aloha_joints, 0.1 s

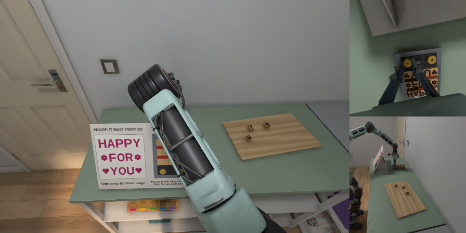R joints -33 65 -36 76 42 52 163, 612 131 854, 0 1 -100, -7 100 1, 24. Torso joints 427. Base. Camera 2 133 1566, 71 -2 -71, -3 -100 0
[-0.584, 1.132, -0.622, 1.332, 0.739, 0.914, 2.851, 0.18, 0.427, 0.000, 0.000, 0.000]

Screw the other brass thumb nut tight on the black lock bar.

[-0.583, 1.133, -0.620, 1.330, 0.737, 0.914, 2.853, 0.14, 0.427, 0.000, 0.000, 0.000]
